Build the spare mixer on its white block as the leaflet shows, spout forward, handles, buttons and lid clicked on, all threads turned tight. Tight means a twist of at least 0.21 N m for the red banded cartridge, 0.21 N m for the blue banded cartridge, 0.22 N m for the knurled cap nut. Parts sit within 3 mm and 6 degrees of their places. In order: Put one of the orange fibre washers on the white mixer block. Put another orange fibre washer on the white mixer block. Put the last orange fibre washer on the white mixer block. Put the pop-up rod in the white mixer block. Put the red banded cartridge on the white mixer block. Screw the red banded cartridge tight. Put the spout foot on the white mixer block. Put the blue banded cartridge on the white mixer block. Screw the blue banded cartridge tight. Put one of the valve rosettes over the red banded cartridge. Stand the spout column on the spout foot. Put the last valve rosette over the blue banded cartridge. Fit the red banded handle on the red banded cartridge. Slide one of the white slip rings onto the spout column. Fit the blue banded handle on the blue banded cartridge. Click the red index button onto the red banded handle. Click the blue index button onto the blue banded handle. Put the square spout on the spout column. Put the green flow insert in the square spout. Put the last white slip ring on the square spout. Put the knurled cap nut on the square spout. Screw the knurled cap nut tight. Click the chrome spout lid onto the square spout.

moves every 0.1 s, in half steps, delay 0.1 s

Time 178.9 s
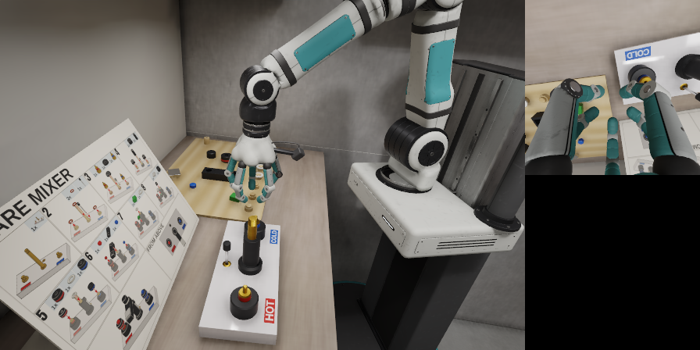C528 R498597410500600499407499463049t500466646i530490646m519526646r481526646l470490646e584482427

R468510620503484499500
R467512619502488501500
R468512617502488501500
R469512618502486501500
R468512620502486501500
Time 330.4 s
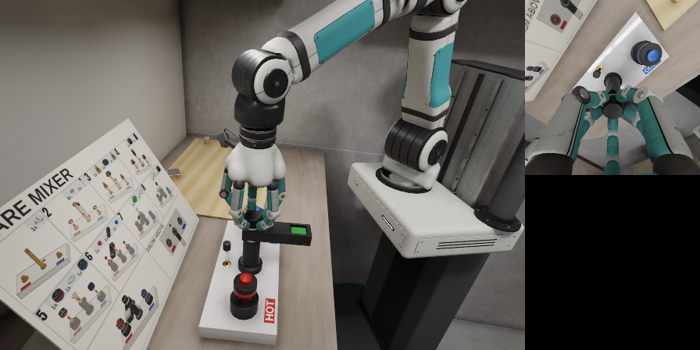C528 R499585366500600500594500466030t500479647i521493646m515519647r486520647l479494647e579484417

R504498502500604500500t500523487i474509482m480475480r518474481l527508482
R502498501500604500500
R502496501500604500500m480476481
R502496501499602502500r518476482
R502496501497594501500
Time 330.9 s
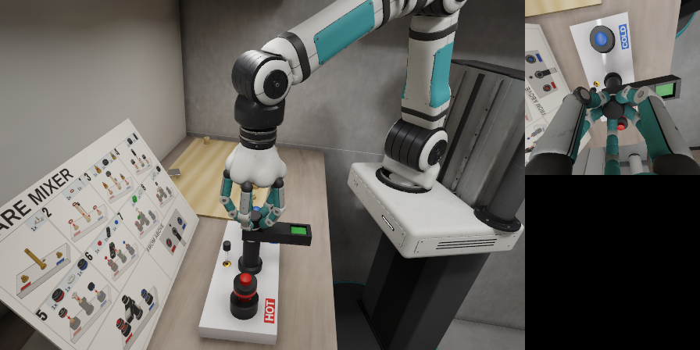C528 R500585366500600501526501403027t500480647i520493645m514518647r487518646l480494646e579484417

R500496500498580499500
R500496500500548500500
hold
Ri474509483m479477481
hold
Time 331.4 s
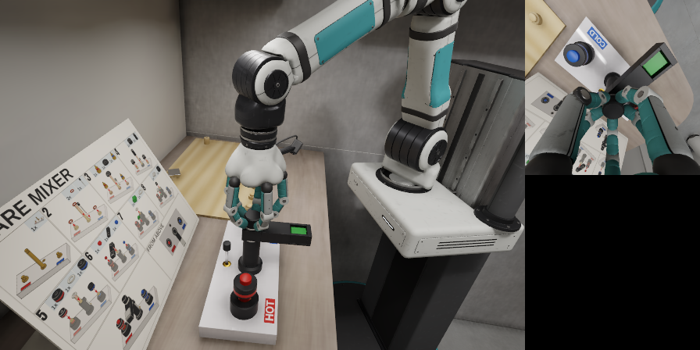C528 R500585366500600501479501402027t500480647i520493646m514518646r487518646l480494646e579484417

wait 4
R499496502499528502500t500525484i471510479m476475476r520473478l529509479
R499496502499556502500t500526484i470510478m476474475r521473477l530510478
R499496502499574502500m475474475
R497496501498582499500
R497496501498584499500
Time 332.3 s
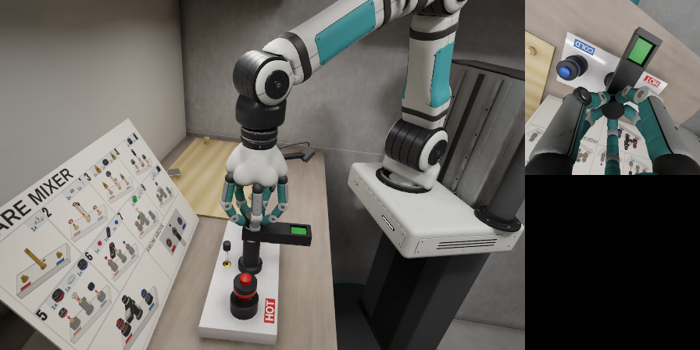C528 R500585366500600501440500420027t500480647i520493645m514518646r487518646l481494646e579484417

R497496501499584502500
R497496501501586503500
R497496501499586502500i470512478l530508478
R497496501499586502500m472477475r517470477l532504478
R496496503499586502500i473517479m469480476r514469478l533500478
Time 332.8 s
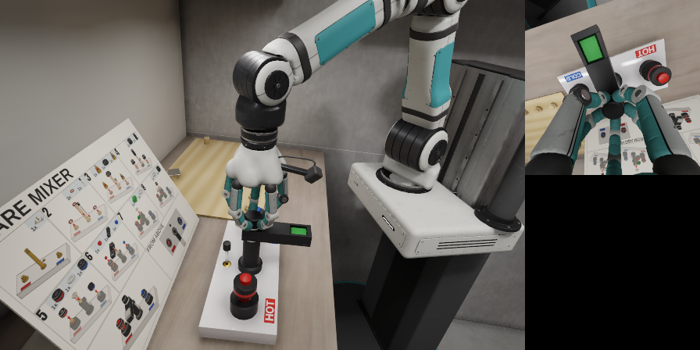C528 R500585366500600500401500485027t500481647i518489645m518514646r492521646l479499645e579484417

R496494503499580502500t501526484i474519479r513468478l533498478
R496494503499568502500t501526484i475520479m467481476r512467478l534497478
R496494503499542502500
Rt501526484i475521479m466482475r511466477l535495477
Rt501526484i476522480m465483476r510466477l535493477
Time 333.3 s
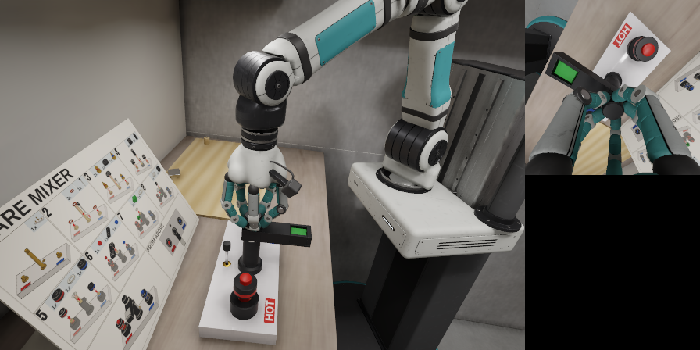C528 R500585365500600500408500539027t500480647i517488645m518513646r492521646l479499645e579484417

Rt501526484i477523480m465484476l536492477
Rt501520489i479517484m472485482r511473483l530496482
Rt500507497i493506496m491494496r503490496l510499496
Rt500499500i500500501m500500501r499500500l500501500
Ri501501500m500501500r499500500l499500500
R498496504t500500499i500501499r499500499
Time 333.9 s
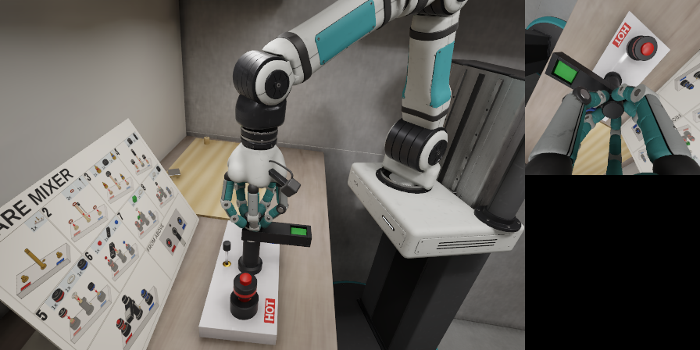C528 R500585366500600500408500540030t500478648i518486646m520513647r492522646l477499646e579484417

R498498504500502500500t500501499i501501499m499502499r499500499l500499499
Rt500499499i502501499m501503499r498502500l498499499
Rt500494499i508501500m501508500r495505501l494495500
Rt500493499i510502501m500509501r494503501l494493501
Ri508503501m498506501r495500501l497494501
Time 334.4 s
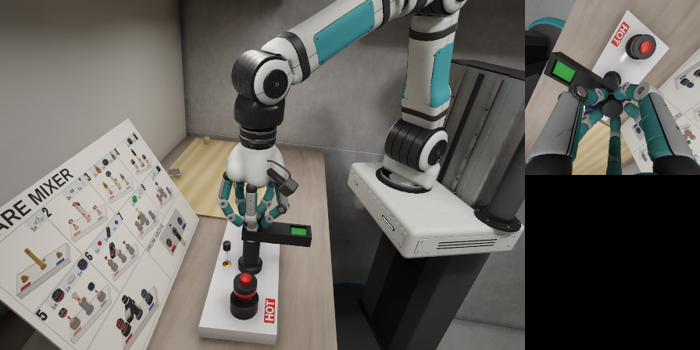C528 R499585366500600500409500541038t500473647i524487645m520518646r488525646l473496646e579484417

Rt500499500i503503501r496499500l500497501
Ri499502500m498501500
Ri499501500
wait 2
R503484504
R500470509t500498500i502500500m501502500r498501500l498499500
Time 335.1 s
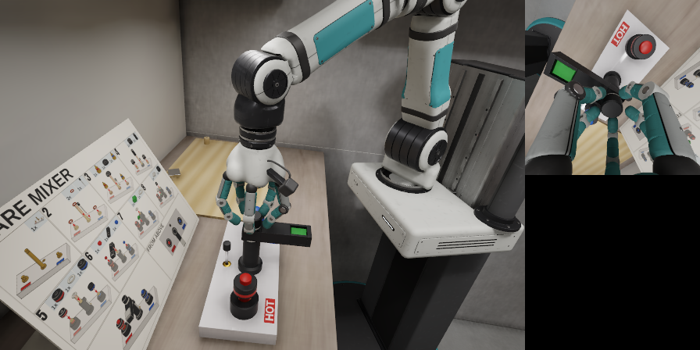C528 R499585366500600500409500541043t500471647i528490646m517523646r483524646l472491647e579484417

R487460527500504500500t500495500i505499500m503505500r496504500l495498500
R475460550500510500500t500492500i508498500m505507500r495507500l492497500
R459478578500514500500
R449500597500516500500
R443520603500518500500
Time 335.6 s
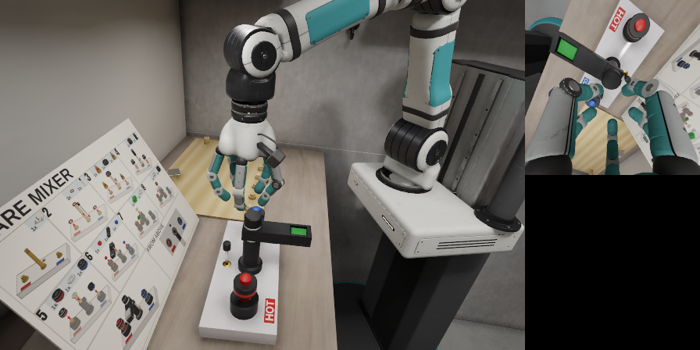C528 R494577376500600500411500546057t500463647i535489646m521529646r479529646l466489647e580483420

R443528603500520500500
R443536603502520501500
R444538602501520503500
R446538603502520501500
R446536603502520501500
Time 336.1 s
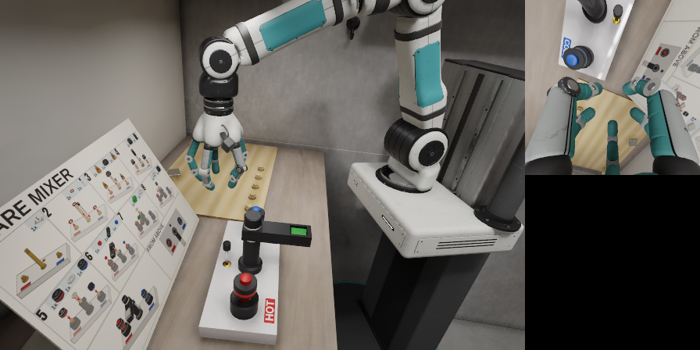C528 R478585403500600500421501561060t500462647i536489646m522531646r478531646l464488647e571486424

R444536602501520503500
R442536601501522503500
R440536600500524500500
R437538598500524500500
R433538596502526501500
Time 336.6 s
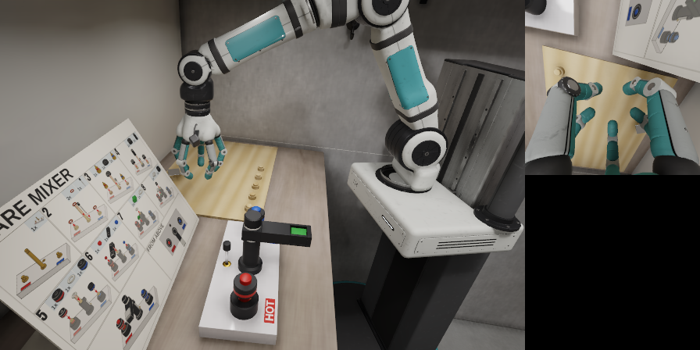C528 R462595430501600499435501576060t500462647i536489646m522531646r478531646l464488647e556493431

R434536594502528501500
R434534591501528503500
R433534589501526503500
R441532577502522501500
R455530562502518501500
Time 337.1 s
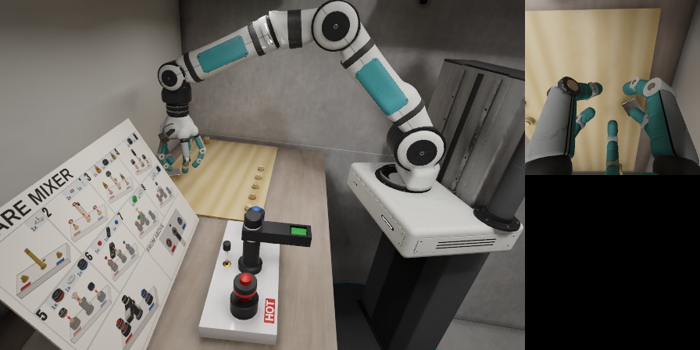C528 R444606455500600499456501590060t500462647i536489646m522531646r478531646l464488647e538507441

R472526539501512503500
R485522524501506503500
R492514510
R499506502
R501502498
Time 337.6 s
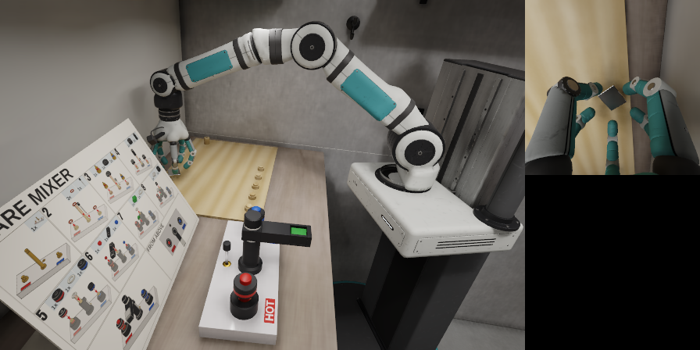C528 R436613466500600500465500594060t500462647i536489646m522531646r478531646l464488647e530517446

hold
hold
hold
hold
hold
R503498499
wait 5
R503506499t500502500i497501500m498498500r501498500l502501500
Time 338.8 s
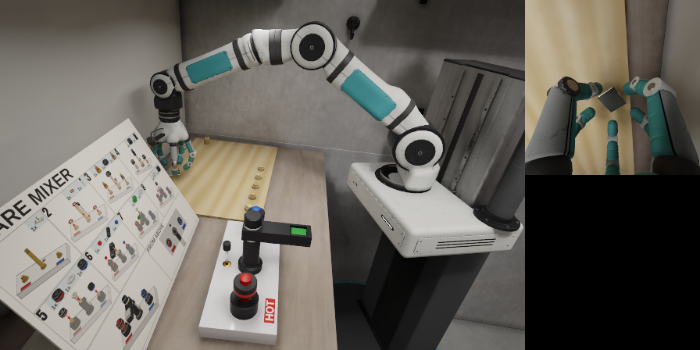C528 R436613465500600500465500594060t500462647i536489646m522531646r478531646l464488647e530517446

R501516498t500503499i496501499m497497499r502497499l505501498
R501520498t500501500i500500501m499499500r500499500l502500500
R503518499t500503500i498500500m498498500r502498500l504501500
R503510499t500504501i497501501m498497501r502497501l503501501
R502504501t500504500i495501500l504502500
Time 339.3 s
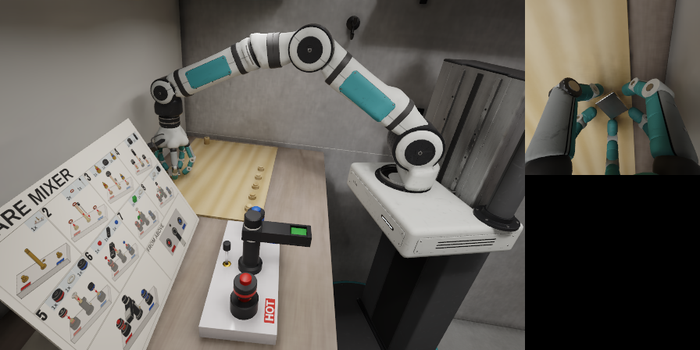C528 R436618465500600500465500594054t500465646i534489646m520528646r479529646l468489647e530518446

Rt500505500i496501500m497496500r503496500l505502500
Rt500505500i495502500m497495500r503495500l505502500
Rt500505500i495502500m497495500r503495500l505501500
Rt500499500i495502500m500499500r500499500l502501500
R503498499t500499499i495502500m500500499r500500499l500500499
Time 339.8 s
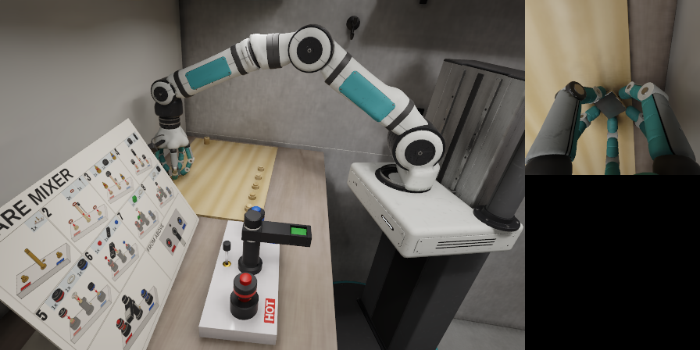C528 R436618465500600500465500594045t500470648i527491647m518525648r482525648l473491647e529519446

Ri495501500
Ri495501500
Ri495502500
R502496501t500503499i496501498m497496498r502497499l503501499
R503484499t500507497i491503495m494491496r506492496l509503496
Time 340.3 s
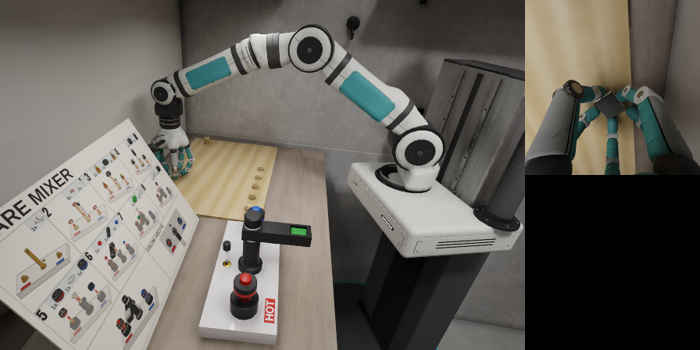C528 R436618465500600500465500594046t500469647i522493647m518525647r482525647l472491647e529519446

R505470496500498500500t500511496i486504492m491487494r509487494l515505494
R521456478500492500500t500511496m491487494r509488494l516505493
R542450457500486500500m492488494r507489494
R562452434500478500500r506489495
R574460420500472500500
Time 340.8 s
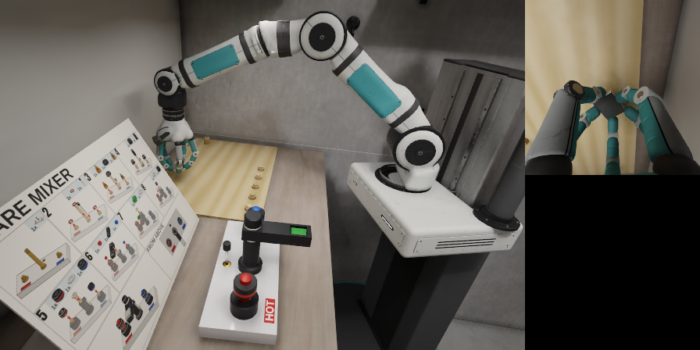C528 R442609459499600500458500591041t500470646i520494646m516523646r484523645l473491646e535511443

R578464413501472498500
R580466414501472498500
R580466414498470499500
R580464414498470499500
R580462414499470497500
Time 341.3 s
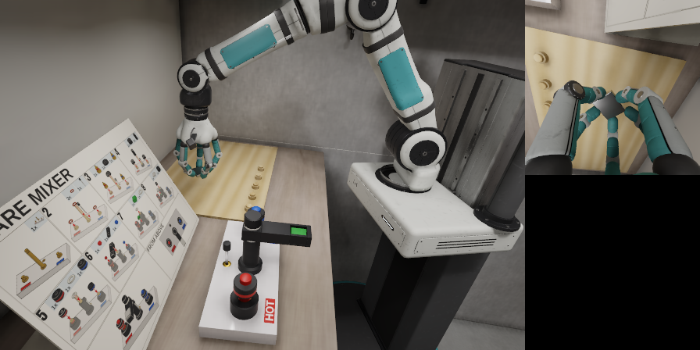C528 R463599435499600500435499576041t500470646i520494646m516523646r484523646l473491646e553494433

R578464413499470497500
R578466413498472499500
R580466414498472499500
R579464415498470499500i487503493m493487494r505489495l515504493
R579464415499470497500
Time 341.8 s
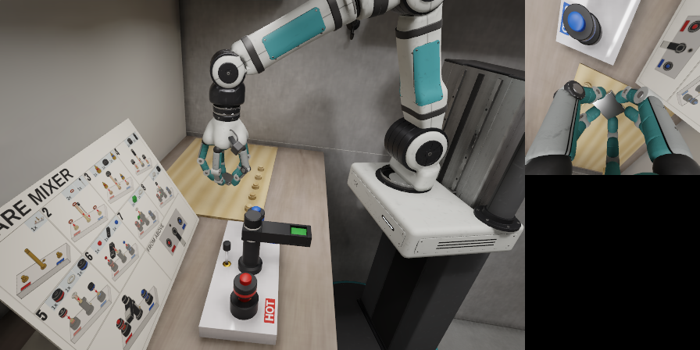C528 R484590411499600500417499555041t500470646i520494646m516523646r484523646l473491646e574485427

R579464415499472497500
R579464415498472499500
R578466413498472499500
R577470410499472497500
R572476407499472497500
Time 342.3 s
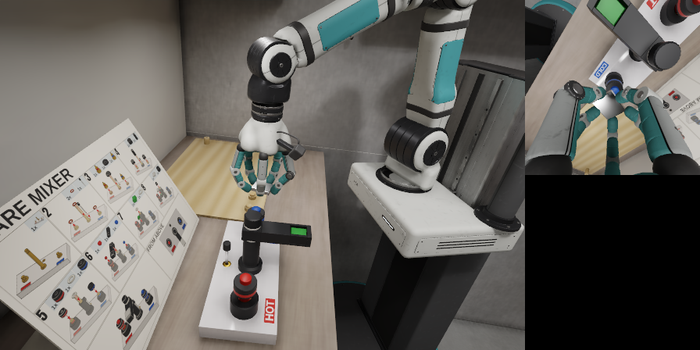C528 R505582388499600500405499531041t500470646i520494646m516523646r484522646l473491646e591481427

R567484407498472499500t500511495i488502494m494488494l516504493
R556494415498476499500
R545504431498480499500
R528514454498488499500
R514518474498494499500
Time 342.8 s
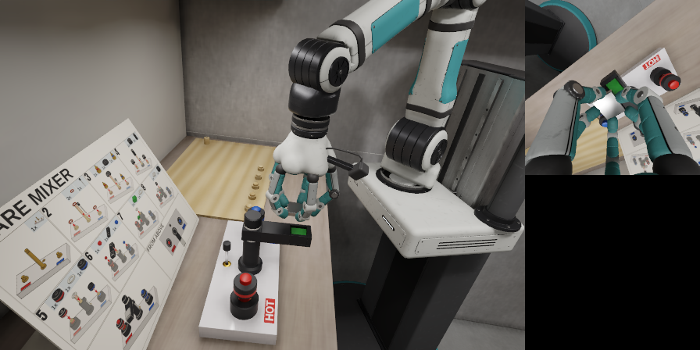C528 R521580366499600501400499509041t500470646i520493646m516522646r484522646l473491646e595481426

R506514489
R504508497498498499500
hold
hold
R499498502
hold
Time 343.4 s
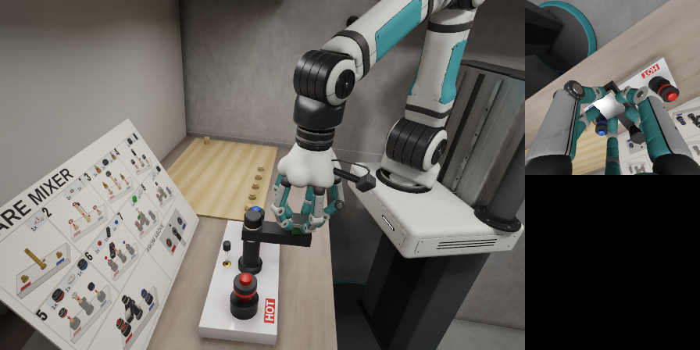C528 R522583364500600500400500507041t500470646i520493646m516522646r484522646l473491646e593481425

hold
hold
hold
R500500504
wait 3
Rr504489495l517503492
hold
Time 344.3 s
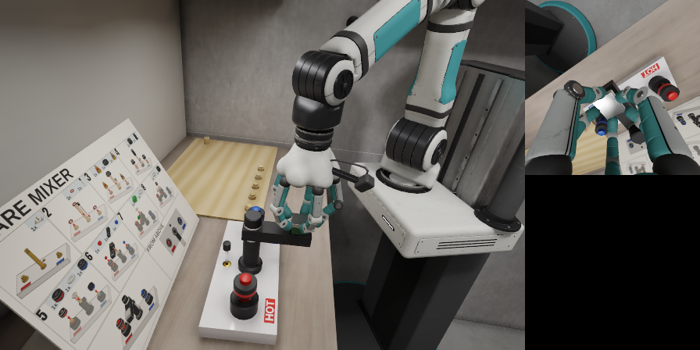C528 R522583364500600500400500507041t500470646i520493646m516522646r484522646l473491646e593481425

hold
R499502502500498500500
R497506501500496500500t500512495i488501495m494488495r504490496
R496508500500494500500
R496510498
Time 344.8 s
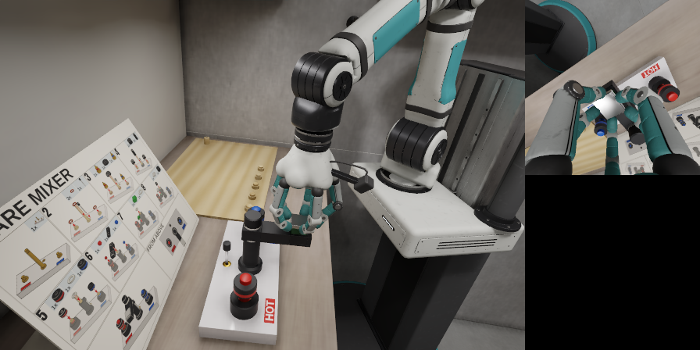C528 R521584364500600500400500506041t500470646i520493646m516522646r483522645l474490646e593481424

R500510500500498500500
R501508503
R501504503
hold
hold
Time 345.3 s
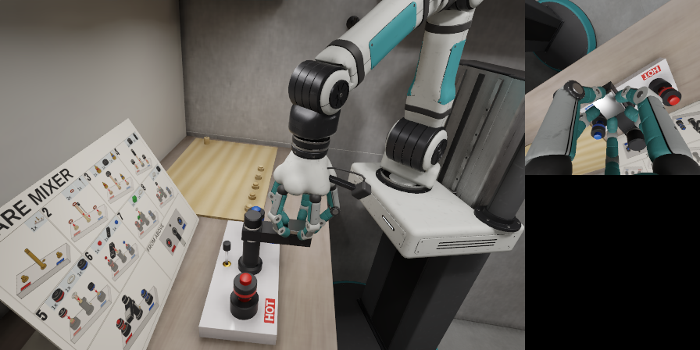C528 R521587363500600500400500504041t500470646i520493646m517522646r483522646l474490646e591481423

Rt500509496i491501496m496491496r503493497l512503495
Rt500503499i497500499m499497499r501498499l504501498
Rt500499500i501500500m500501500r499500500l499500500
Rr499500500
Ri501500500m501501500r499500500
Rt500499500r499501500l500500499
Rt500497500i503499500m502502500r498502500l498499500
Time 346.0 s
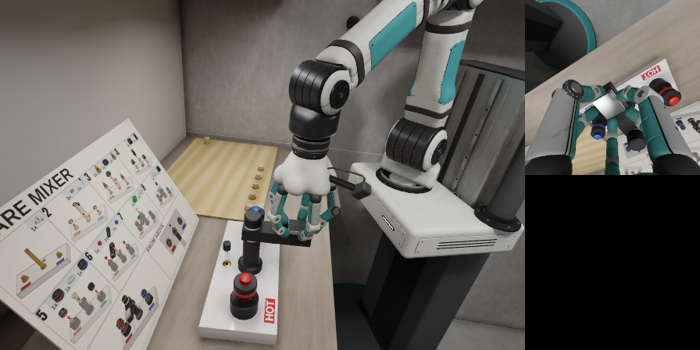C528 R521587363500600500400500504045t500468647i522493647m517524646r482523646l471490646e591481423

Rt500493500i508497500m505506500r496506500l493498500
Rt500495500i511497500m506507501
Rt500498500i510497500
Rt500503500i497501500m499499500r500500501l502501500
R501494503t500505500i495502500m497496500r502498501l504502500
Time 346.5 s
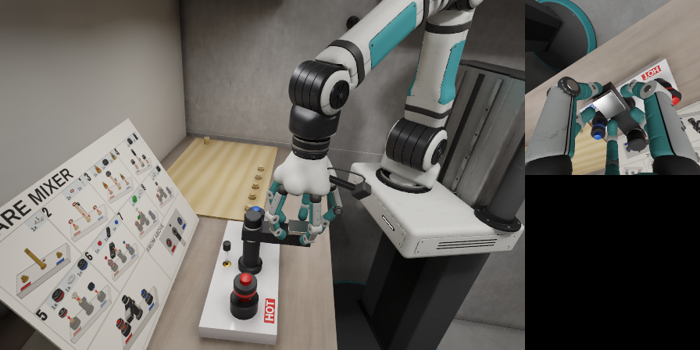C528 R521587363500600500400500504058t500462647i532489647m523530647r479529646l465488646e591481423

R501492503t500505500
Rt500505500i495502500m497496500r503496500l504502500
Rt500505500i495502500m497496500r503496500l504501500
Rt500505500i495501500m497496500r503496500l504501500
Rt500501500i494502500m497496500r503496500l504501500
